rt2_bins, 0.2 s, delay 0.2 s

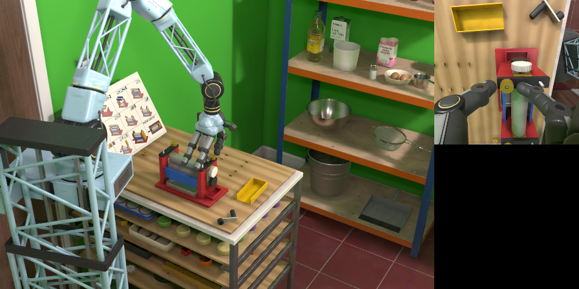R 490 -297 185, -1 0 -100, -93 38 0, 34, tips 0 -30 176, 30 125 157, 0 27 178, -30 123 159. Base. Camera -1330 -820 1347, 83 23 -51, 27 -96 0

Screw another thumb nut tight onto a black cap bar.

0 134 140 139 128 128 154 194 128 128 128 128 128 128 128 128 128 128 128 128 128 128 128
